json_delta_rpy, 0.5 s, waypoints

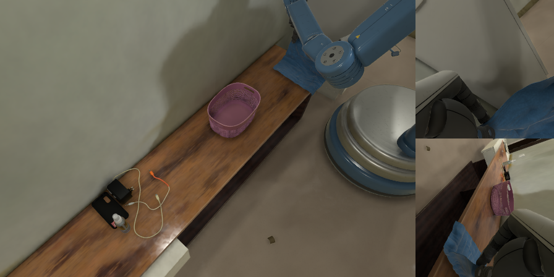R 332 295 120, 58 13 -81, -21 98 0, 0, tips 19 54 177, 24 71 178, 9 64 89, -15 62 79, -31 59 72. L 539 347 126, 10 2 -99, -37 93 -2, 0, tips 20 -55 177, 25 -74 179, 9 -64 89, -14 -61 80, -31 -60 72. Camera -334 1273 1038, 49 -24 -84, -45 -89 -1

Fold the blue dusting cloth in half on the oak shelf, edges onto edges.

{"right": {"position": {"x": -25.9, "y": 51.5, "z": -34.4}, "rotation": {"roll": -6.3, "pitch": 1.1, "yaw": 2.7}, "thumb": {"thumb_x": 4.1, "thumb_y": 23.8, "thumb_z": -8.6}, "index": {"index_x": 3.7, "index_y": -23.2, "index_z": -9.7}, "middle": {"middle_x": 0.0, "middle_y": 0.1, "middle_z": -0.1}, "ring": {"ring_x": 0.5, "ring_y": -0.3, "ring_z": 0.4}, "little": {"little_x": 1.0, "little_y": -0.5, "little_z": 0.7}}, "left": {"position": {"x": -19.8, "y": 49.5, "z": -34.8}, "rotation": {"roll": -14.9, "pitch": -6.0, "yaw": 0.9}, "thumb": {"thumb_x": 3.8, "thumb_y": -26.9, "thumb_z": -10.2}, "index": {"index_x": 3.4, "index_y": 27.8, "index_z": -12.2}, "middle": {"middle_x": 0.0, "middle_y": 0.0, "middle_z": -0.1}, "ring": {"ring_x": -0.2, "ring_y": -0.3, "ring_z": -0.2}, "little": {"little_x": 0.5, "little_y": 0.0, "little_z": 0.0}}}
